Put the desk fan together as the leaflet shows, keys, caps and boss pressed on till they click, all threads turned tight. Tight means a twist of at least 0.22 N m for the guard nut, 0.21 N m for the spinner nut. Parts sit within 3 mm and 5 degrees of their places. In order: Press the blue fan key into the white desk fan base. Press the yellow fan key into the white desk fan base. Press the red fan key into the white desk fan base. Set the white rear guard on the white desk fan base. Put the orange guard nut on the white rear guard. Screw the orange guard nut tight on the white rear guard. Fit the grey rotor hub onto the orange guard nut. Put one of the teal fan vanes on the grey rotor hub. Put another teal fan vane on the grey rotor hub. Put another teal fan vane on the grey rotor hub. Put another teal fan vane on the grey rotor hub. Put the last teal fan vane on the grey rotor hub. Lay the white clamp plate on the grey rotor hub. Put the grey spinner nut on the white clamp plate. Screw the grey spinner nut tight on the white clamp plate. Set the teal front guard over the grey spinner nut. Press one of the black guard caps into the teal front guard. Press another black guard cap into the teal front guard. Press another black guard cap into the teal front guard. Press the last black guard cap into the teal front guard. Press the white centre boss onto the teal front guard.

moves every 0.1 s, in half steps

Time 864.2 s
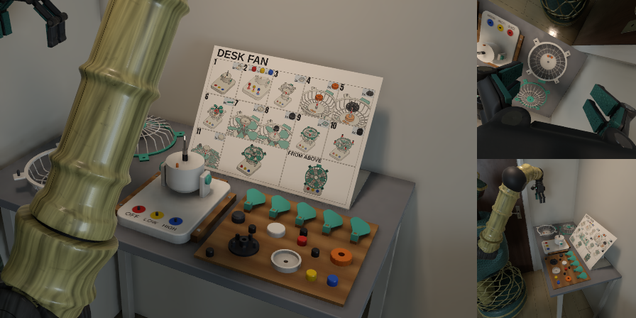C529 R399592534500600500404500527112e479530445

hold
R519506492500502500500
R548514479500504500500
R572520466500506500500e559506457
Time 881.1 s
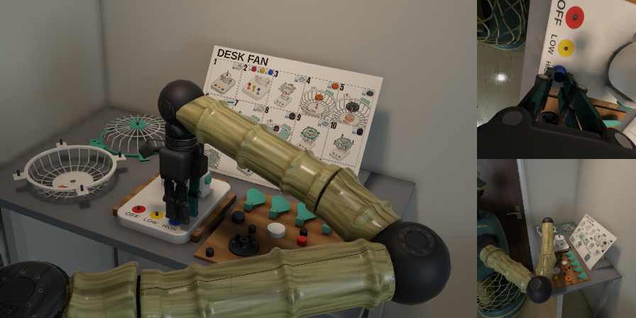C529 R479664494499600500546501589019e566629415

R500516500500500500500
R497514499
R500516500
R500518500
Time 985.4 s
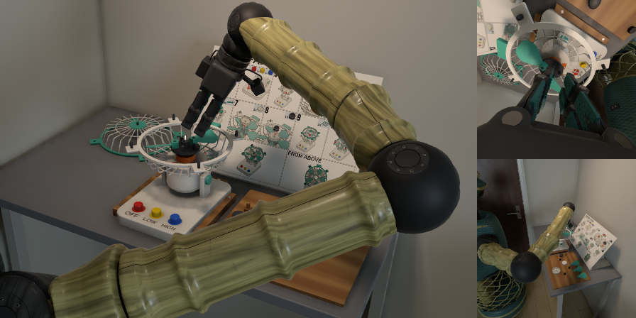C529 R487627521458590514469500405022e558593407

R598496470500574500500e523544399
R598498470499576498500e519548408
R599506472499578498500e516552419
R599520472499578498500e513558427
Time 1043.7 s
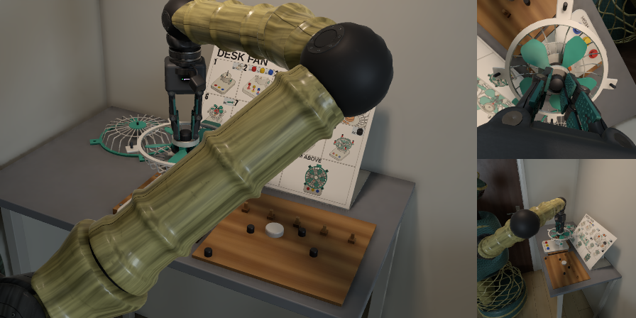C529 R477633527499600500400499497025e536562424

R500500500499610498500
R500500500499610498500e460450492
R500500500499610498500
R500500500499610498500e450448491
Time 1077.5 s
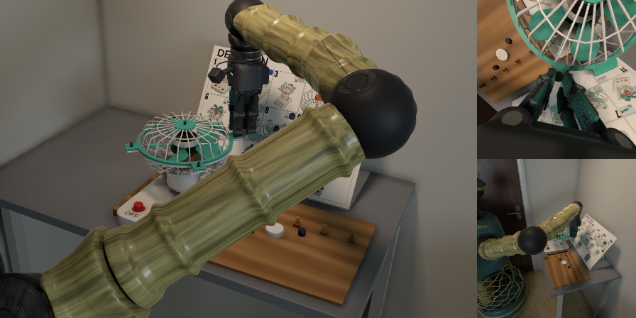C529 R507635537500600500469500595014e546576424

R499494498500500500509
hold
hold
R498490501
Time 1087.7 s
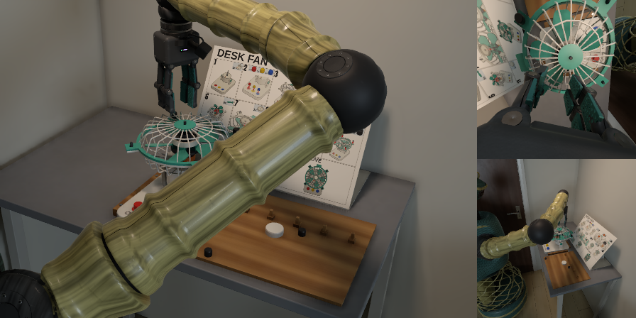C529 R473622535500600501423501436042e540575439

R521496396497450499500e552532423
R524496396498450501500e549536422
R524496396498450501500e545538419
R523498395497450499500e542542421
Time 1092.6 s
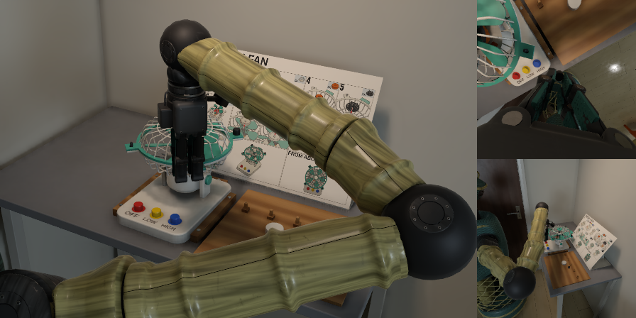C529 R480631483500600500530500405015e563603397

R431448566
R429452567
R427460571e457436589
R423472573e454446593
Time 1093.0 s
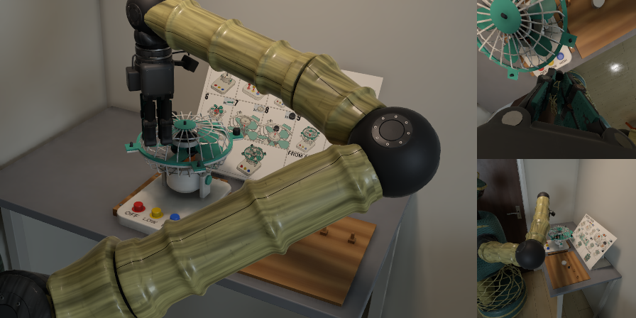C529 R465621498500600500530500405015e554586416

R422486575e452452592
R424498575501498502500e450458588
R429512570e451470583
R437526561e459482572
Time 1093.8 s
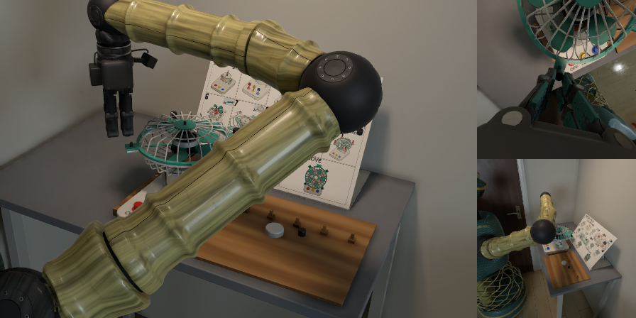C529 R445629516500600500531500405015e539577443

hold
hold
R507514501
R513526502
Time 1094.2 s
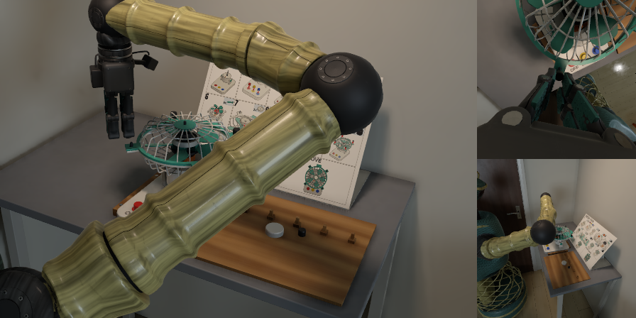C529 R445630516500600500531500405015e540577443

R508528502
R502522499
R499516498
R499514498
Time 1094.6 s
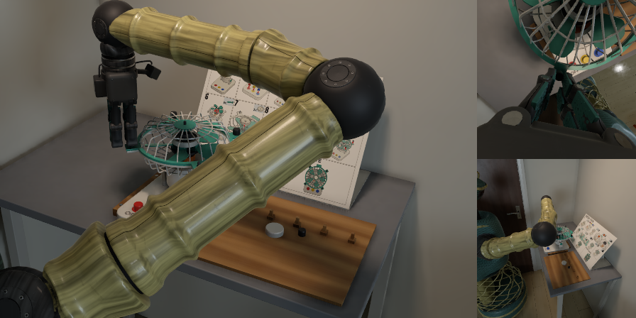C529 R447634517500600500531500405015e541579442

R499516498
R499518498
R499518498
R499516498
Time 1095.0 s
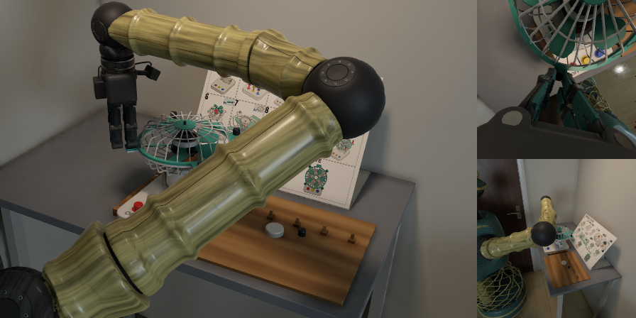C529 R447635517501600501531501405015e541579442

R499508498
R499500498e502508504
R499498498498500501500
hold
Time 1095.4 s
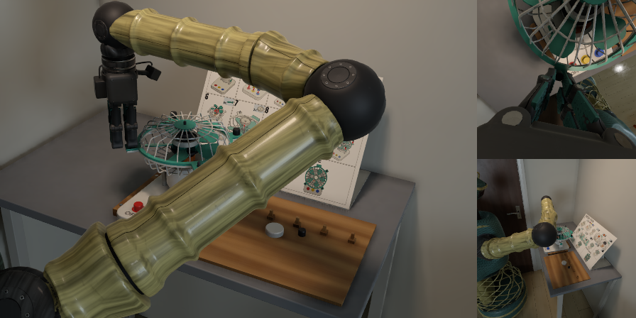C529 R447635517500600500531500405015e541580443

hold
R499496498
R499494498
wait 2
R499494498500500500510
R499494498500500500508
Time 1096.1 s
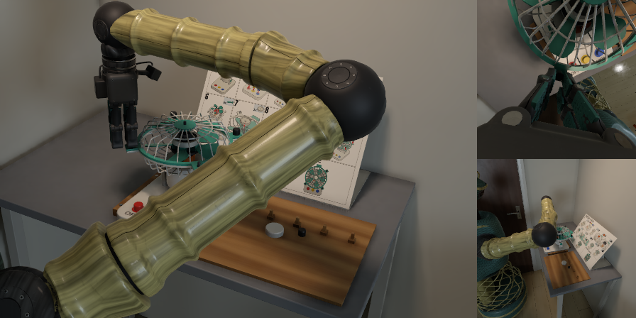C529 R447635517499600500531500405020e541580442

hold
hold
R498490501
R498470501
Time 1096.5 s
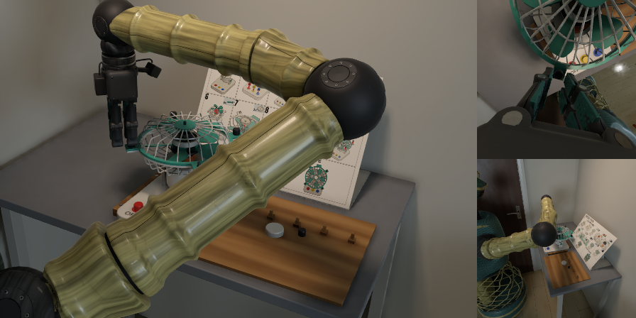C529 R447633517499600500531500405023e541579442

R504454498
R513446495499496498500
R539454488500490500517e516506471
R573476479500482500500e542534451
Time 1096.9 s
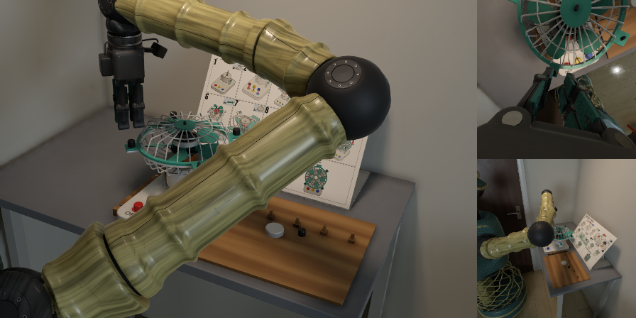C529 R452622515500600500536500407028e542577438

R599494472500476500500e551548434
R606500468500474500500e550550428
R601498469499474498500e546550430
R601496469499474498500e541550433
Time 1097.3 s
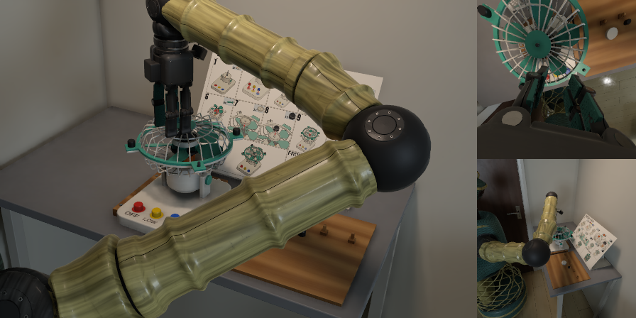C529 R475622509499600500554501416040e553588423

R604498469499474498500e535550434
R604498469499474498500e530548434
R599510470499474498500e529552435
R593528471499474498500e526556438
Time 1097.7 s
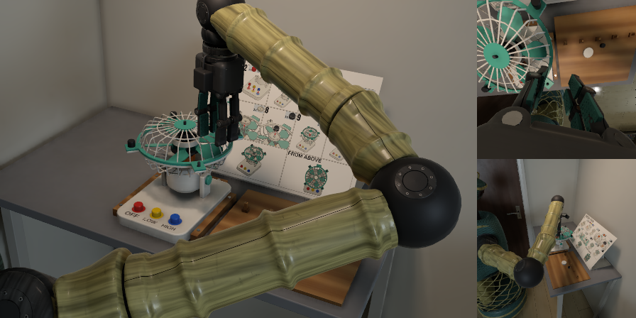C529 R498623502499600500569501428040e560599408

R591548474499474498500
R585558477499474498500
R580564475499474498500
R580568475499474498500
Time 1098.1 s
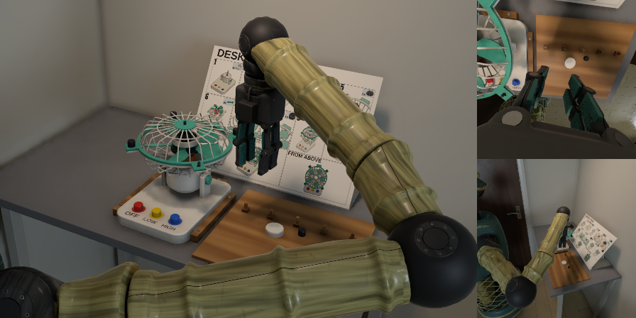C529 R516636497499600500582500443040e565612395

R578572476502474499500
R572576477502474499500
R567576480499476498500
R563576482499476498500
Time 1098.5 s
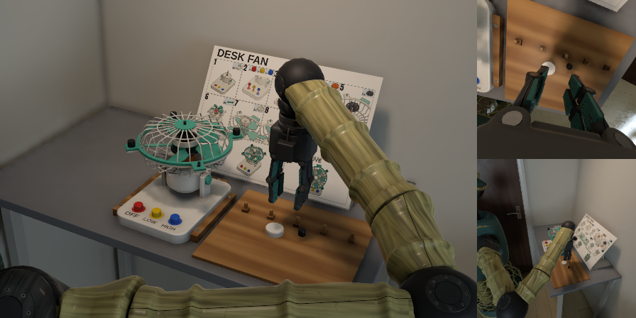C529 R531651493499600500591501457040e567624383

R549570485499480498500
R530556488502486499500
R513534495
R502514499
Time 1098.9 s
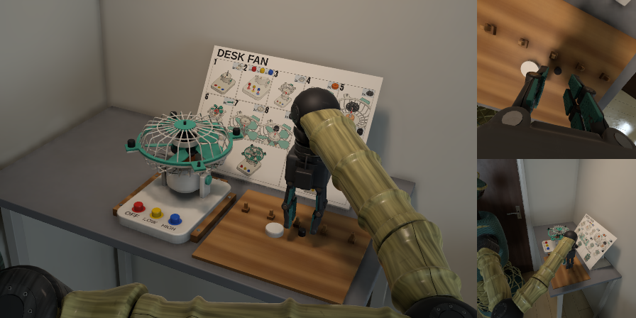C529 R539664491499600500595501468040e567630377

R498502501499500498500
hold
hold
R497510499500500500484
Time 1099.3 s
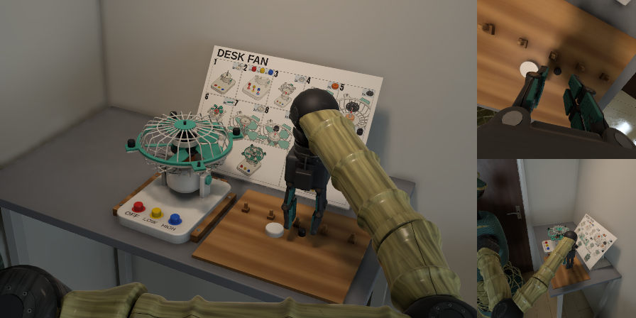C529 R539664491500600500595500468040e567630377

R496522500
R497524499
R497522499
R497518499
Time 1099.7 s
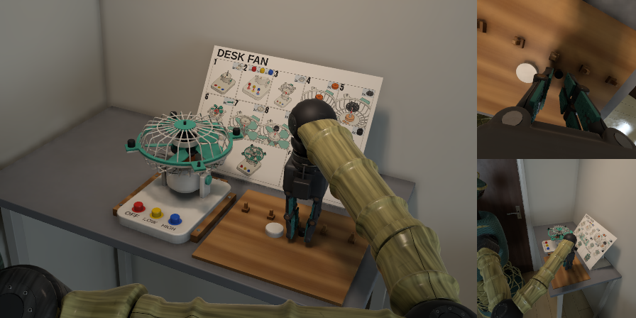C529 R538669491500600500595500468024e567631376

R500516500
hold
hold
R498498501500500500483
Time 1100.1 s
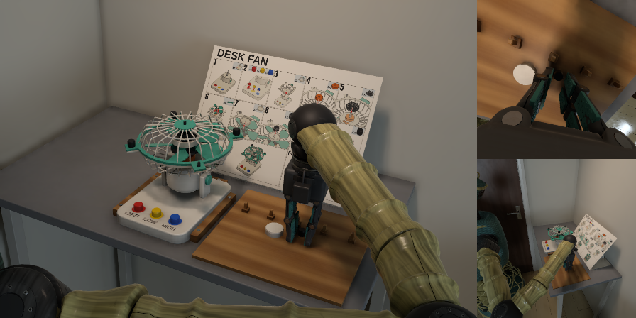C529 R538671491500600500595500468024e567631376

hold
hold
hold
hold
R497500499
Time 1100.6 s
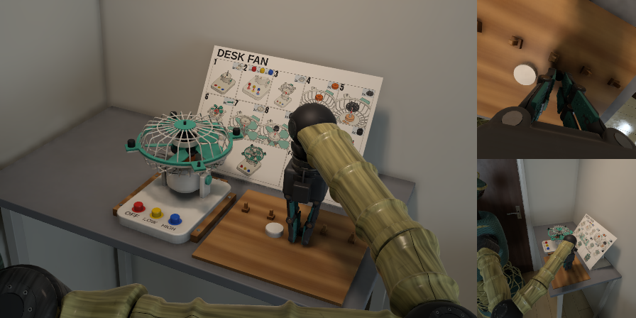C529 R538671491500600500595500468014e567631376

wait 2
R500500500
R500496500
R500480500
R498460501
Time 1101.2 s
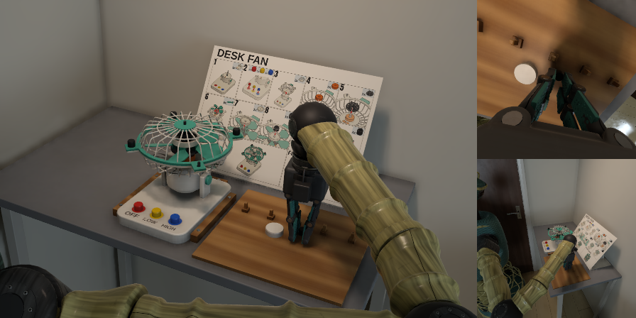C529 R538669491500600500595500468014e567631376

R489442501500496500500
R479428502500490500500
R463418504499482498500e502480529
R448412505500474500500e500470534
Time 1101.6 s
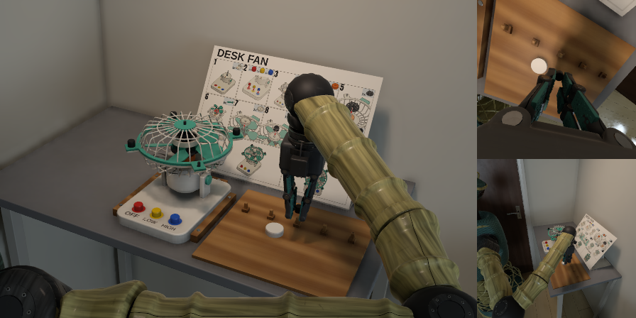C529 R534654491500600500597500475014e567627380

R438416506498470501500e498460539
R429418506500470500500
R418430508500470500500
R412438509498470501500
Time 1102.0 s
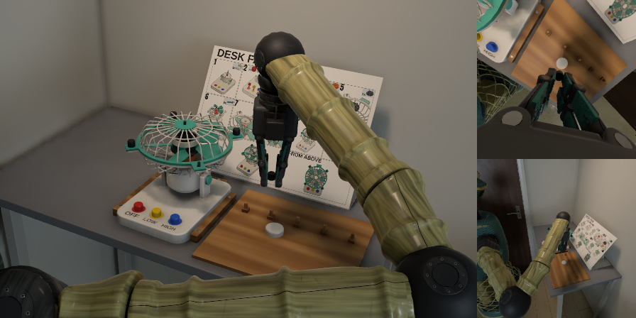C529 R519637492500600501600500497014e566618389

R407446509498470501500
R404452511498468501500
R401464510501470502500e487458557
R404482511501472502500
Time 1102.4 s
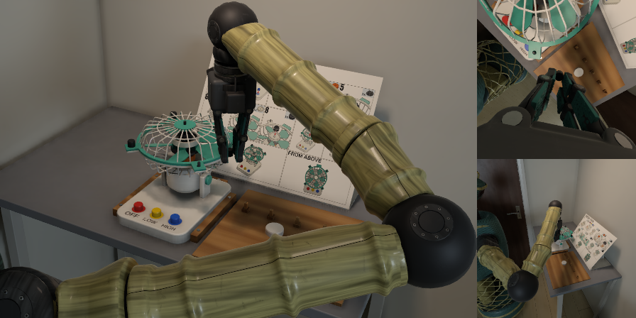C529 R499627494501600500598499520014e564607400

R427504507499478503500
R454514504499486503500
R479512502
hold
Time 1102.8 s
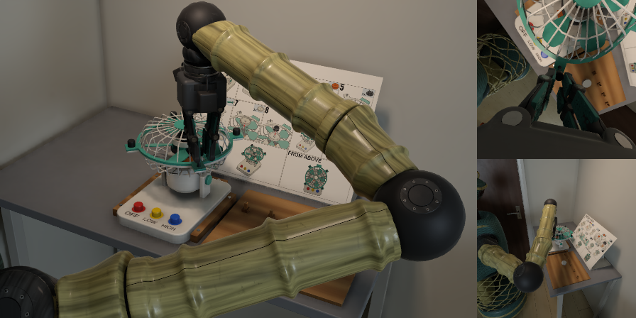C529 R488628495500600500595500531014e562603407

hold
hold
R498514505
R498528510
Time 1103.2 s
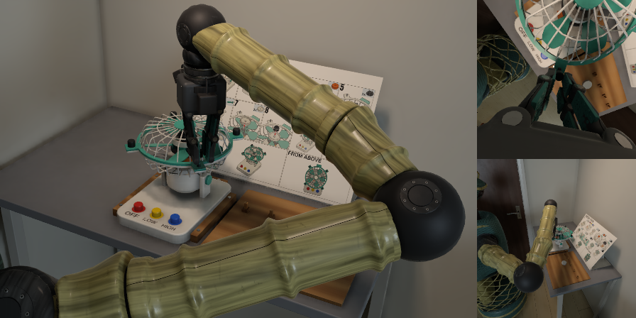C529 R487630496500600500595500531014e562603407

R498528508
R497522504
R497516499
R497514499
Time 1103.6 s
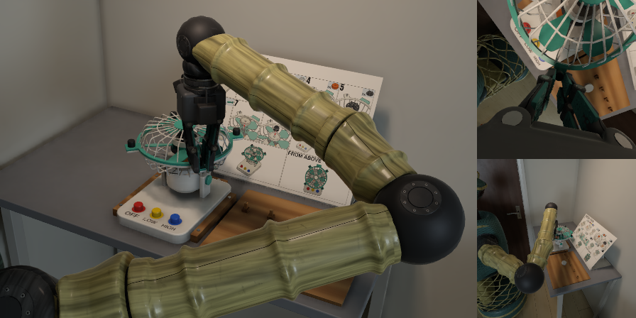C529 R487635496500600500595500531014e562605407

R497514499
R497516499
R497516499
hold
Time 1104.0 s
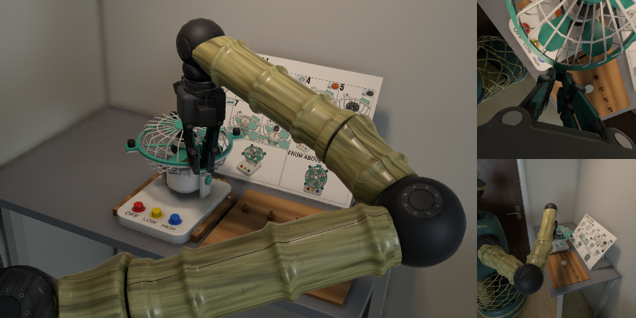C529 R487635496500600501595500531014e563605406

R497506499
R497498499
R497496499
hold
hold
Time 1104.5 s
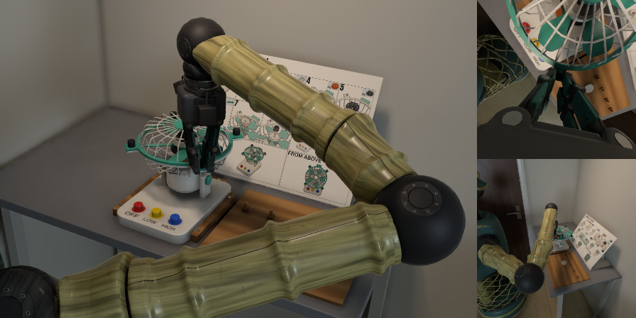C529 R487635496500600500595500531014e562605407

R497494499
R497492499
hold
hold
R497492499500500500510
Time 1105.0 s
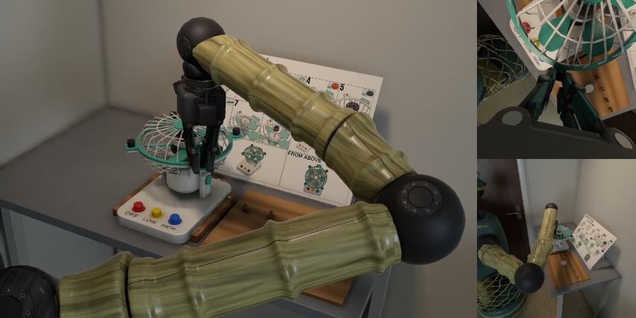C529 R487635496500600500595500531014e562605407

R497492499500500500509
hold
hold
R503492501500502500500
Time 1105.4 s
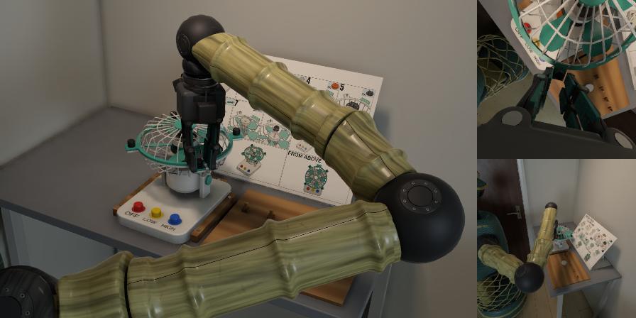C529 R487634496500600500595500531024e562604407

R504474500500506500500
R518468500500524500536e501500493
R540476499500552500500e504510482
R558490498500570500500
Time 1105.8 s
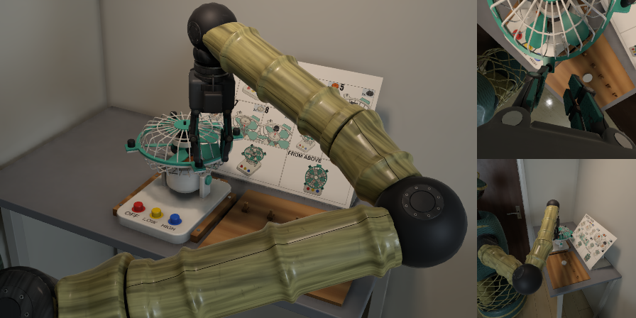C529 R494629496499600500600501504052e563605405

R562498497499578498500
R558506498499580498500
R555514498499580498500
R555524498501580497500
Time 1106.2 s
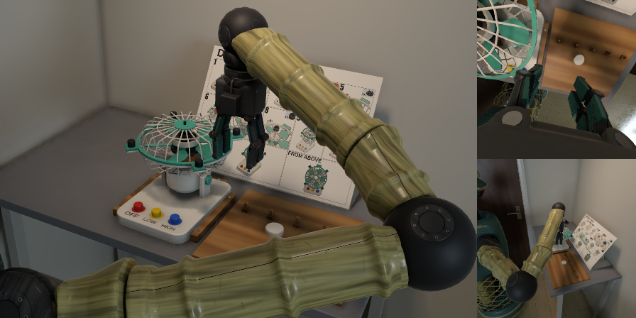C529 R505630496499600499588500453060e564607398

R554530499501580497500e508528473
R549534499500580500500
R549538499500580500500
R549538499501580497500
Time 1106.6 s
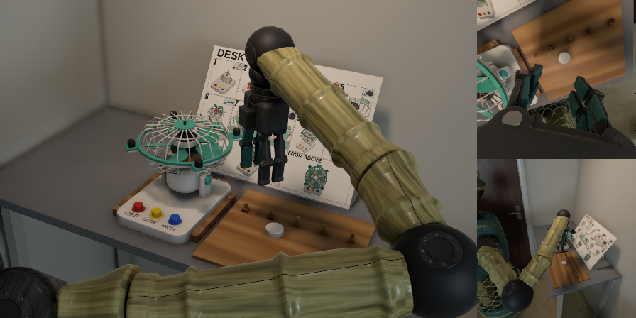C529 R517638496499600500545500411060e566613391

R549538499501580497500
R538546498500564500500
R521556498500536500500
R509562500501516497500
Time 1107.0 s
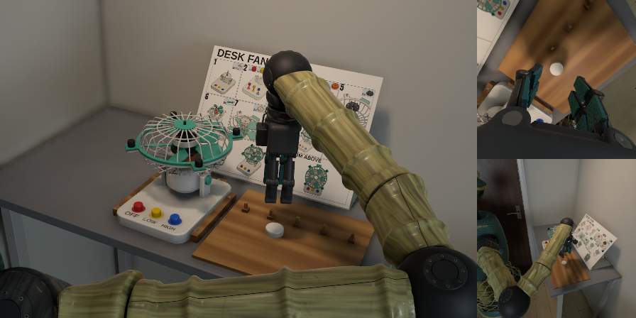C529 R525650496499600500500500400060e566618387

R502562499
R497556499
R497552499
R498538501e503520496
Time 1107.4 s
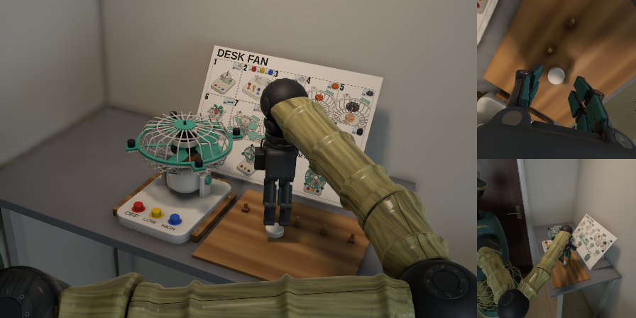C529 R525662496500600500498500400060e567622385

R500516500
hold
hold
hold
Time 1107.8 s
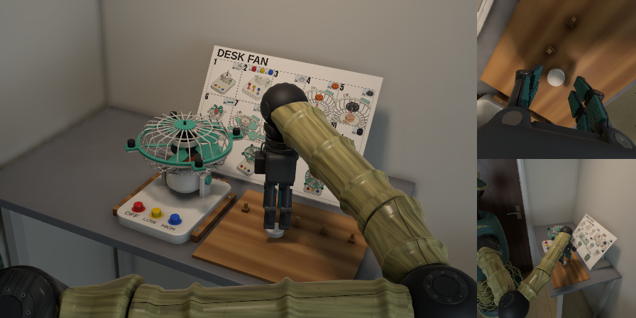C529 R526663496500600500498500400060e567624385

R497510499500500500484
R496522500
R496526502
R498524501
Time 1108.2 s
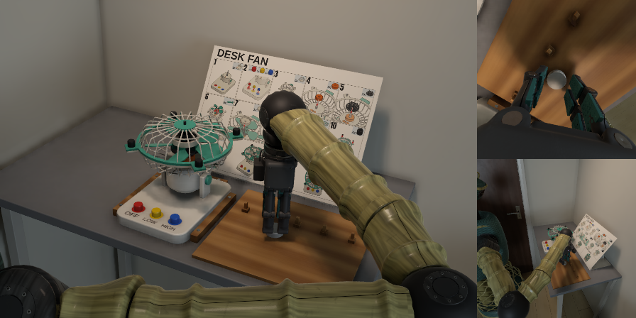C529 R525668496500600500498500400044e567625384

R497520499
R497516499
hold
hold
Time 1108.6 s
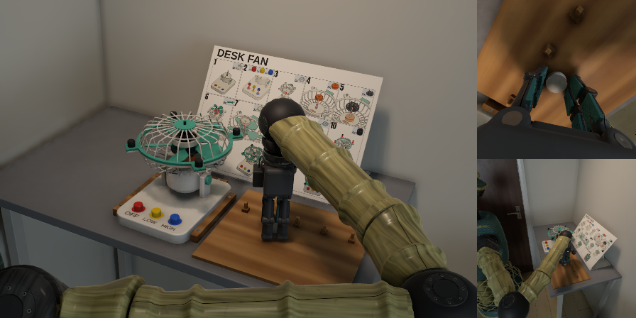C529 R525671496500600500498500400044e567625384

R500500500500500500481
hold
hold
hold
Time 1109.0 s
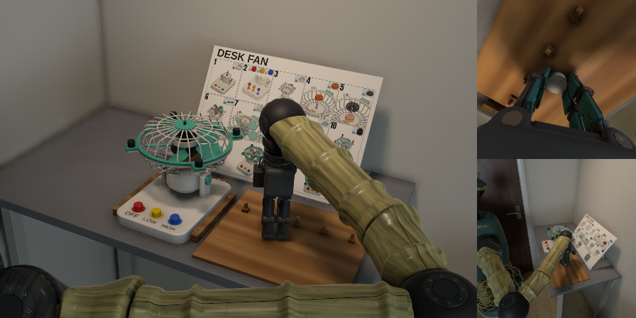C529 R525671496500600500498500400035e567625384

R497498499
hold
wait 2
R500478500
R498456501
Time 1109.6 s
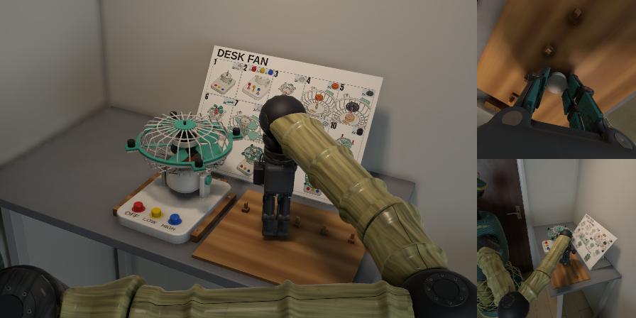C529 R525668496500600500498500400035e567625384

R498444501
R498442501
R500442500
R498440501
